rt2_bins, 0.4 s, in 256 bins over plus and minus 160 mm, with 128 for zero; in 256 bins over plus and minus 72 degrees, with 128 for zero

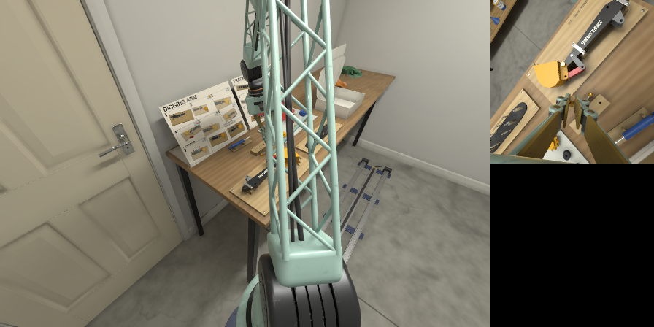R 469 -539 88, -27 -9 -96, 80 54 -27, 12. Base. Head -49 42. Camera 35 147 659, 49 -56 -67, -75 -66 0

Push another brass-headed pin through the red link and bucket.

0 110 141 139 110 115 81 255 128 128 128 128 128
